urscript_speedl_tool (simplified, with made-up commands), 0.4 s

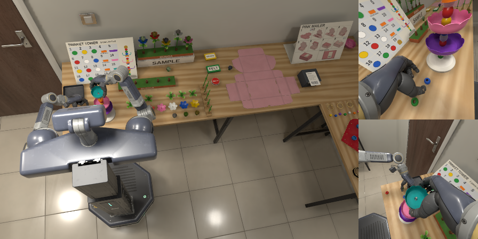R -344 1383 765, -22 93 -30, -81 0 58, 69, tips 15 7 124, 21 92 126, 4 91 125, -12 87 122, -28 87 110. L -481 1626 775, 35 91 -24, -58 0 -82, 28, tips 15 -17 124, 15 -77 125, 6 -44 74, -10 -40 66, -21 -39 59. Base. Camera 1685, 8 91 40, 100 -8 0

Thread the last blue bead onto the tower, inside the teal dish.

right: speedl(in_tool([-0.041, -0.001, 0.104, 0.00, 0.00, 0.00]), a=5)
right: rq_move(111)
right: set_thumb([0.000, 0.000, 0.000])
right: set_index([0.000, 0.000, 0.000])
right: set_middle([0.000, 0.000, 0.000])
right: set_ring([0.000, 0.000, 0.000])
right: set_little([0.000, 0.000, 0.000])
left: speedl(in_tool([0.001, -0.001, 0.070, 0.00, 0.00, 0.00]), a=5)
left: rq_move(180)
left: set_thumb([0.000, 0.000, 0.000])
left: set_index([0.000, 0.000, 0.000])
left: set_middle([0.000, 0.000, 0.000])
left: set_ring([0.000, 0.000, 0.000])
left: set_little([0.000, 0.000, 0.000])
set_base([0.000, 0.000, 0.000])
